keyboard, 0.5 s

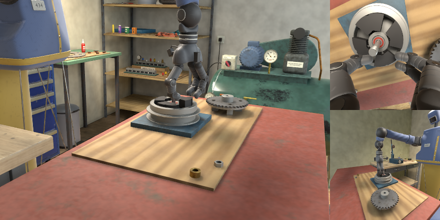R 77 266 1042, 0 100 0, 73 0 68, 54, tips 0 -41 162, 15 32 160, -15 38 165. Camera 374, 1 29 96, 100 -3 0

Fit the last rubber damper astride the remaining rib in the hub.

> d1 r13 z2 thumb 0 3 2 index 0 4 6 middle 0 1 0
